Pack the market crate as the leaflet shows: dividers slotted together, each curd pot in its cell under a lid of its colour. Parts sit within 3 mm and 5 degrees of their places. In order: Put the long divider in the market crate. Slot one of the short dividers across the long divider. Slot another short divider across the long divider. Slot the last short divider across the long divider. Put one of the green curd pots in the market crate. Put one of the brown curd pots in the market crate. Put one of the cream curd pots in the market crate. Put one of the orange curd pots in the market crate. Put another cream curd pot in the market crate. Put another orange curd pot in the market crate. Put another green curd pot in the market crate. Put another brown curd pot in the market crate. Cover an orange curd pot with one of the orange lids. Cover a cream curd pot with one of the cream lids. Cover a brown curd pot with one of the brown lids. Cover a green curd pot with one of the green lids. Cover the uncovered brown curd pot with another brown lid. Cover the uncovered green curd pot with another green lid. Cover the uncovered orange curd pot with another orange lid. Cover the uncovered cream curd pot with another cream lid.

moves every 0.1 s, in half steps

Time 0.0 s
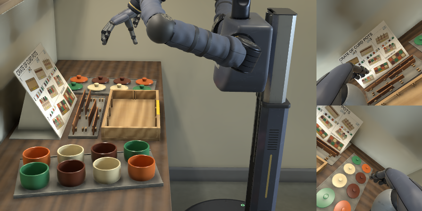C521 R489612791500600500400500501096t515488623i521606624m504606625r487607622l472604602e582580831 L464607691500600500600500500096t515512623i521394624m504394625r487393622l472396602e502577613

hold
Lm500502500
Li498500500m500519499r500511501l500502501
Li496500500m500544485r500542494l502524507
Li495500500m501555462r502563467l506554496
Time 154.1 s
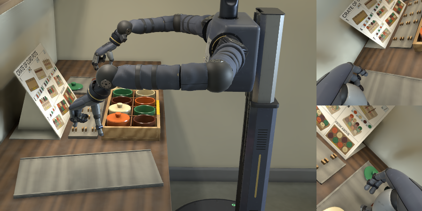C521 R437663779501600500402501481030t515524624i524569625m506569626r490541566l479539560e528615826 L445652584500600500583500444066t515509624i515398625m506456574r490460566l479461560e542599560

R472510605e521490511
R474520597e516500507
R475532589
R482540567
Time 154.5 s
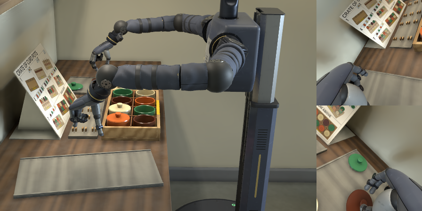C521 R431669800501600500402501482030t515524624i524569625m506569626r490541566l479539560e531615828 L445652584500600500583500444066t515509624i515398625m506456574r490460566l479461560e542599560

R490538535
R497526512
hold
hold
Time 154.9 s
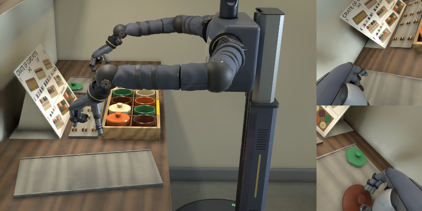C521 R430673803500600500402500481030t515524624i524569625m506569626r490541566l479539560e531617827 L445652584500600500583500444066t515509624i515398625m506456574r490460566l479461560e542599560

hold
R500500500
R500504500
R500510500
R500520500
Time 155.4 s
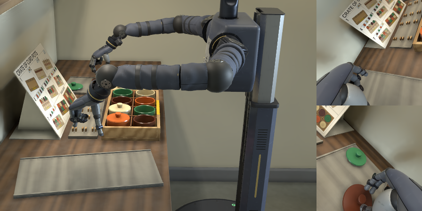C521 R430674803500600500402500481030t515524624i524569625m506569626r490541566l479539560e531617827 L445652584500600500583500444066t515509624i515398625m506456574r490460566l479461560e542599560

R500528500
R498530500
R498524500
R500516500
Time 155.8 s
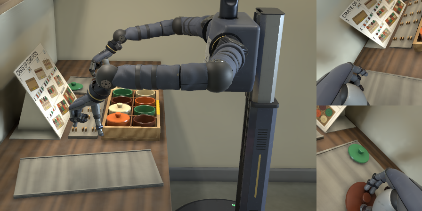C521 R430680803500600500402500481030t515524624i524569625m506569626r490541566l479539560e530619827 L445652584500600500583500444066t515509624i515398625m506456574r490460566l479461560e542599560

hold
hold
hold
Rt500505500i500495500m500495500
hold
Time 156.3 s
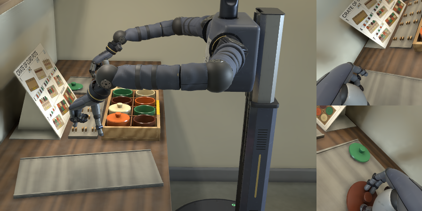C521 R430681803500600500402500481028t515525624i524568625m506568626r490541566l479539560e530619827 L445652584500600500583500444066t515509624i515398625m506456574r490460566l479461560e542599560

Rt500505500i500495500m500494500
Rt500504500i500495500m500494500
Rt500504500i500495500m500494500
Rt500499500i500494500m500499500
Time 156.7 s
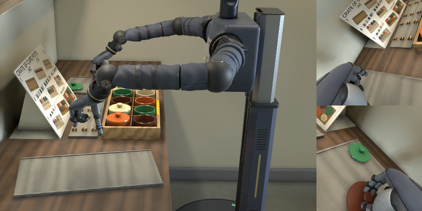C521 R430681803500600500402500481018t515529625i524562626m506562626r490541566l479539560e530619827 L445652584500600500583500444066t515509624i515398625m506456574r490460566l479461560e542599560

Rt501505498i499498499m500497498
Rt501514496i499495498m500494497r500500498l500501498
Rt502520494i499494497m500492496r500500497l501500497
Rt501515496i499494498m500494498l501501497
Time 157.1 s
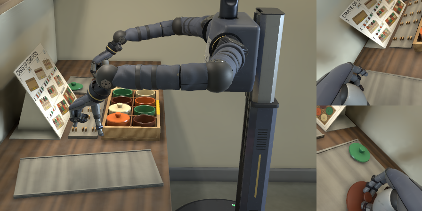C521 R430681803500600500402500481015t515531624i524561625m506561625r490541564l479539558e530619827 L445652584500600500583500444066t515509624i515398625m506456574r490460566l479461560e542599560

R500492500m500493497r500500497l501501497
R500476498r500500497
R505454486i499493498l500500498
R512432469r500500497l500500498
